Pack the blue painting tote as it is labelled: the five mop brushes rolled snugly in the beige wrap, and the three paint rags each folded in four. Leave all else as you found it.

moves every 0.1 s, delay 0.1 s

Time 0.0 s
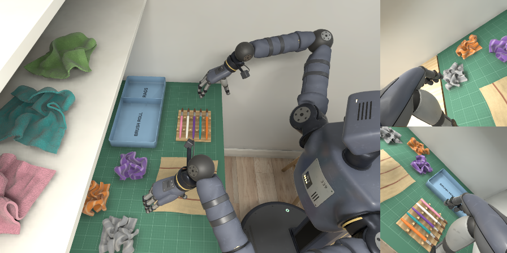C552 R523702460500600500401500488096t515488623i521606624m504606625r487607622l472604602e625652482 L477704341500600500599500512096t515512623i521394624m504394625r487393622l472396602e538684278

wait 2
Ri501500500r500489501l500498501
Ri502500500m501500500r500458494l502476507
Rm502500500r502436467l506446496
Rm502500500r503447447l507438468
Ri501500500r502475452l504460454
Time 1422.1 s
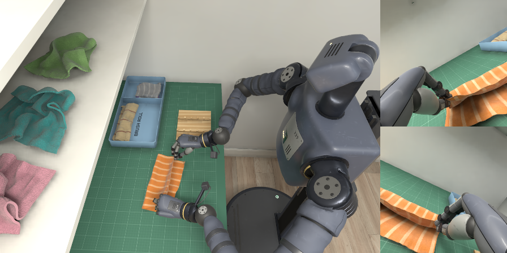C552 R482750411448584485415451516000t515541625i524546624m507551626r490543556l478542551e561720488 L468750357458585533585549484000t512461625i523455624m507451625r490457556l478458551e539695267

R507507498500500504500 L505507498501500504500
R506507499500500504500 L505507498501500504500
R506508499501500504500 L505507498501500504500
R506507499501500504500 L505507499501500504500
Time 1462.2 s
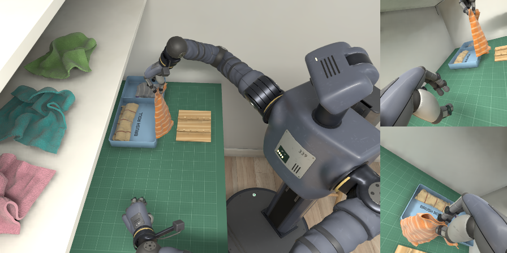C552 R464686448510599498403510520000t515537625i525549625m507550627r490543556l478542551e528680494 L459717337501589546555538426023t515472624i523434626m506434625r490460566l479461559e546678278

R492499521501501507500
R492499521502501507500
R492498520502501507500
R492498519502501507500
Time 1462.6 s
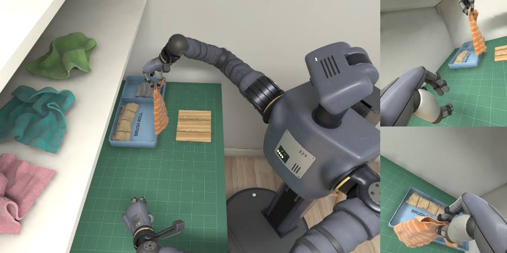C552 R460686456501600500402501522000t515537625i525549625m507550627r490543556l478542551e533683495 L459717337501589546555538426023t515472624i523434626m506434625r490460566l479461559e546678278

R492499520502501507500
R492499520502501507500
R492499520501501508500e509513498
R492499520501501508500
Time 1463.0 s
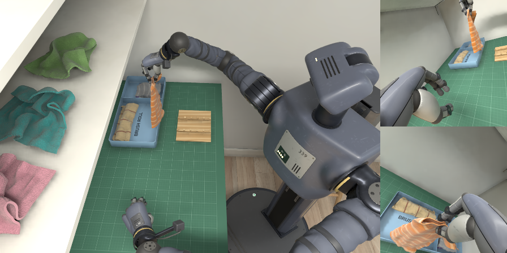C552 R456685465491600503403490523000t515537625i525549625m507550627r490543556l478542551e538687496 L459717337501589546555538426023t515472624i523434626m506434625r490460566l479461559e546678278

R491499519502501507500
R491499519502502507500
R490499520501502506500
R490500520501501505500e504508498
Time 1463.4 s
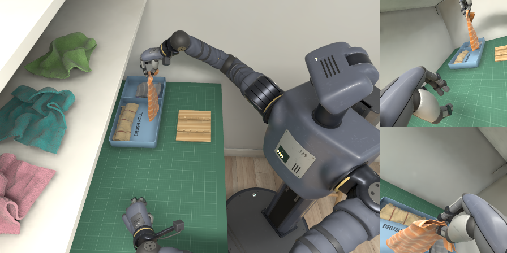C552 R452684474480598506405479524000t515537625i525549625m507550627r490543556l478542551e541691495 L459717337501589546555538426023t515472624i523434626m506434625r490460566l479461559e546678278

R489500520502501505500
R487500520502501505500
R487499520501502504500
R487499520501502504500
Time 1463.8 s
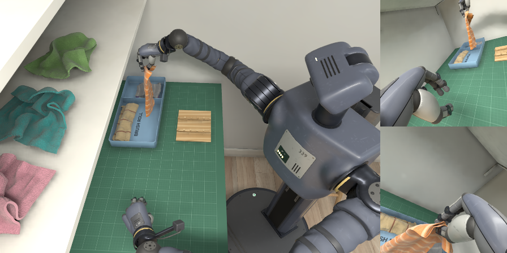C552 R447684483473596508407472525000t515537625i525549625m507550627r490543556l478542551e543693495 L459717337501589546555538426023t515472624i523434626m506434625r490460566l479461559e546678278

R487500520501501504500e499502499
R487500520501501504500e497503498
R486500520501502504500e497501499
R486499519502502504500e498500500
